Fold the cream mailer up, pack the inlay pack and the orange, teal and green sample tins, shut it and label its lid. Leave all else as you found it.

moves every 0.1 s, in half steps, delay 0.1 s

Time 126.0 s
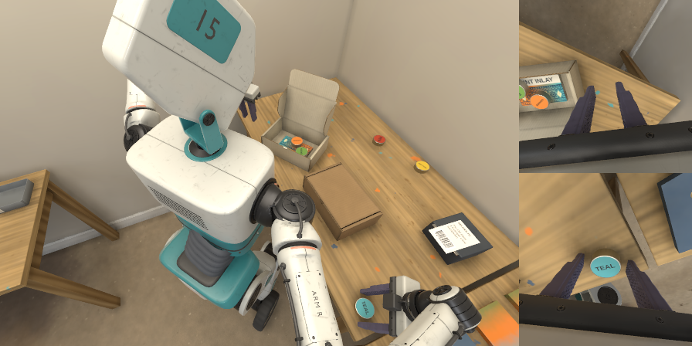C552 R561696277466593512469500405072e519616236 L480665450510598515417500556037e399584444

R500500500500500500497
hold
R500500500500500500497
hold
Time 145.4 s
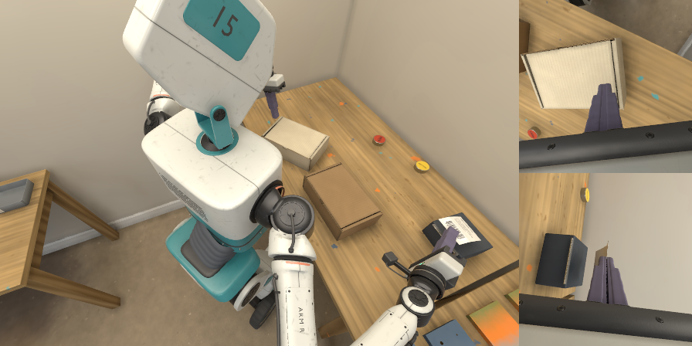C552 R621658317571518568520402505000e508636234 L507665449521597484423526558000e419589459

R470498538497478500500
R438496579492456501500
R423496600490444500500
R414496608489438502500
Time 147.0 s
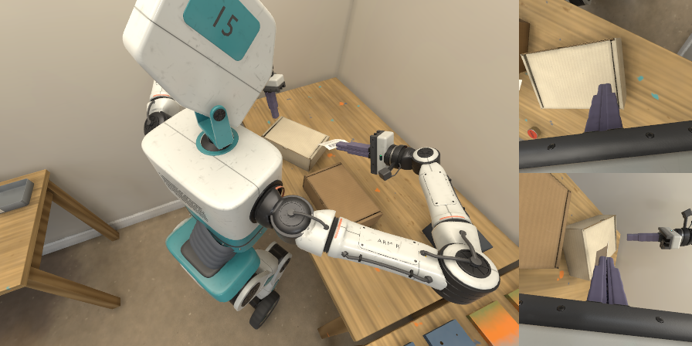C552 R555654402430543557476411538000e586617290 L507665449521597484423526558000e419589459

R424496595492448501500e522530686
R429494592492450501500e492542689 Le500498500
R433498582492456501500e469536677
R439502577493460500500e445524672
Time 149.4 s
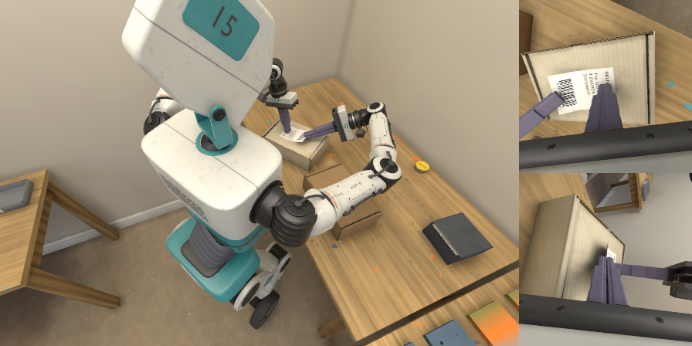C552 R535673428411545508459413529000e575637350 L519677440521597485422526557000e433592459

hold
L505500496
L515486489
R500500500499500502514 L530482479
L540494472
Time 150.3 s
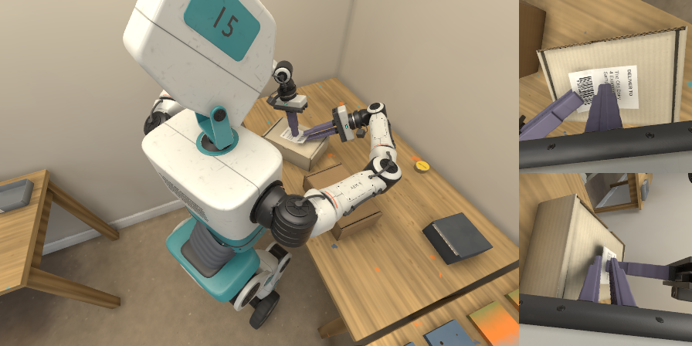C552 R535673427411544508460413529014e575637350 L527677434521597484422526557000e442591456

R553460447500500500521e532474452
R544452436
R534450433500498500529
R527452438
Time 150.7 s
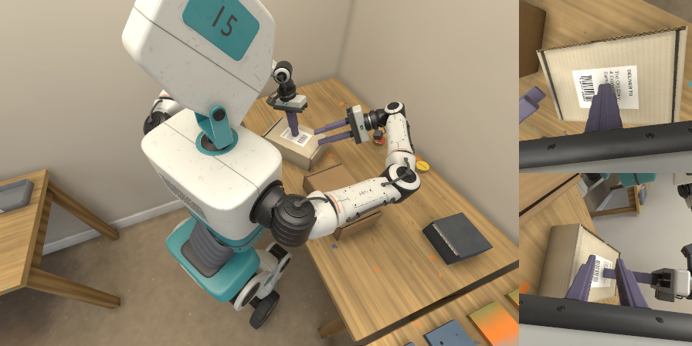C552 R546662413411545508459413529056e583632336 L527677434521597485422526557000e442591456

R517466456 L505500496
R507486480 L515486489
L530482479
L537494472
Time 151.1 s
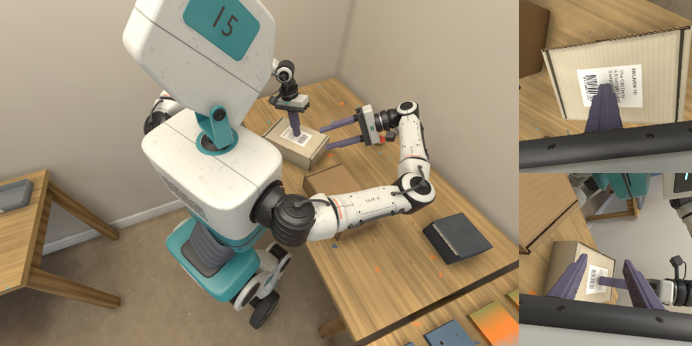C552 R548658407411545508459413529064e585631331 L531675432521597485422526557000e445590455

L532510476
L517520487
L504518498
hold
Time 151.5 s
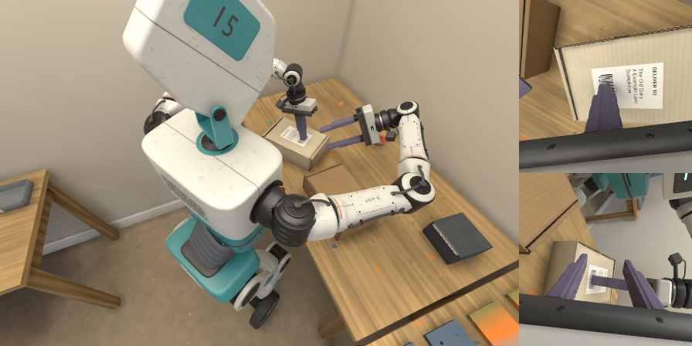C552 R548658407411544508459413529064e585631331 L535677428521597485422526557000e450592453

hold
hold
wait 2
L492492504500500500510
L479460512500500500507e473476500
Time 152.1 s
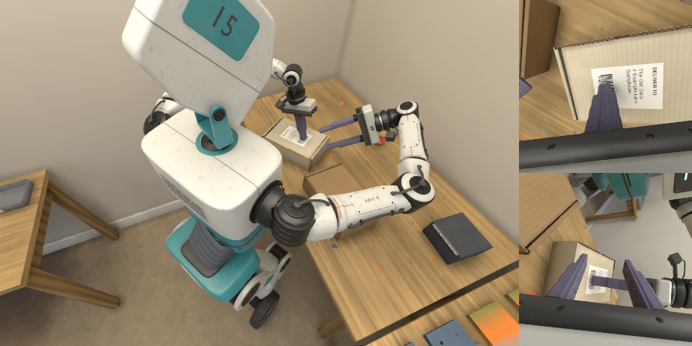C552 R548658407411544508459413529064e585631331 L535677428521597485422526557000e450592453

L458442524500500500517
L431454534
L417470544499500502520
L413474546e408492515
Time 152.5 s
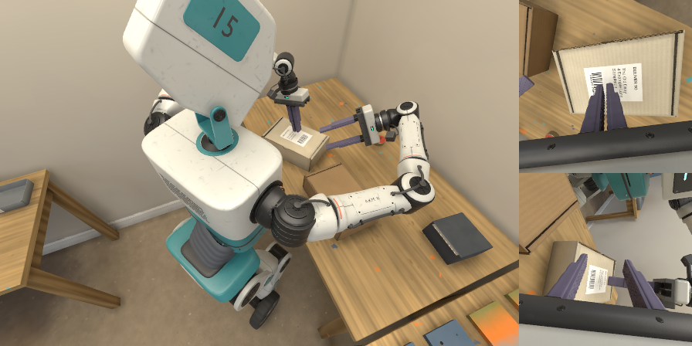C552 R548658407411544508459413529064e585631331 L523668435521597485422526557004e433587456

L414474544500500500539
L414474544
L413476546500500503513
L413476546e415510495
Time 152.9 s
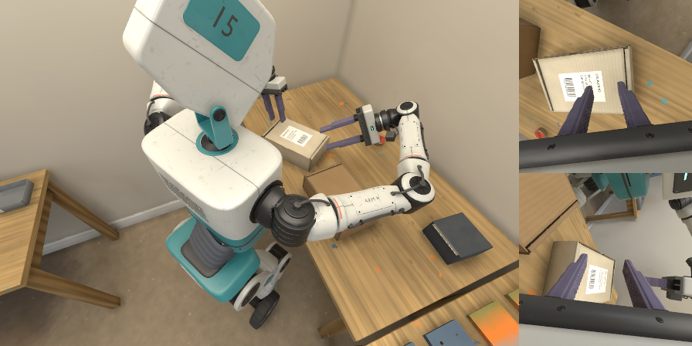C552 R548658407411544508459413529064e585631331 L504662445522596485422527557053e412588458

L421476542499502502508e424510492
L434480534
L456488523
L483496510
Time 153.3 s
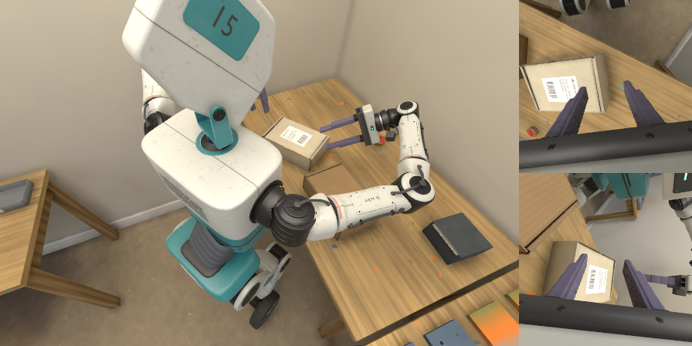C552 R548658407411544508459413529064e585631331 L488657453522596484423527557064e398591457

hold
hold
hold
L500500500
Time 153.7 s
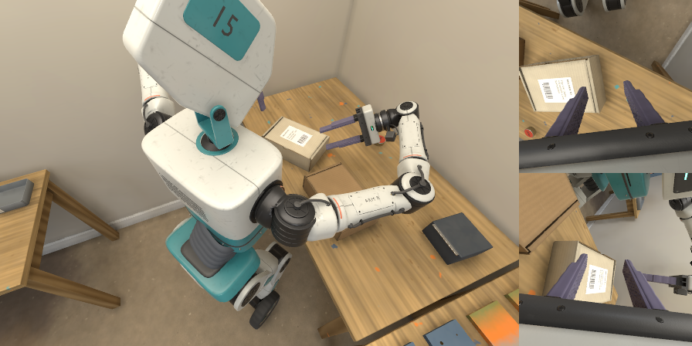C552 R548658407411544508459413529064e585631331 L487657454521596484423526558064e398591457

hold
hold
hold
hold
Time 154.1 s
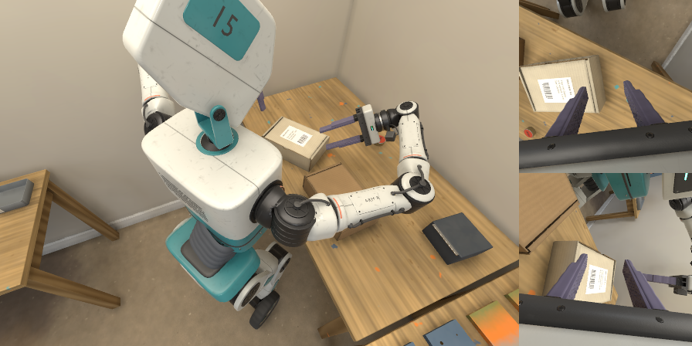C552 R548658407411544508459413529064e585631331 L487657454521597484422526557064e398591457

hold
hold
hold
hold
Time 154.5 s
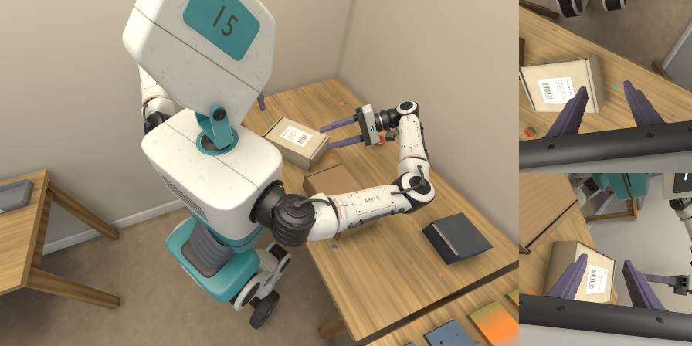C552 R548658407411544508459413529064e585631331 L487657454521597484422526557064e398591457

done
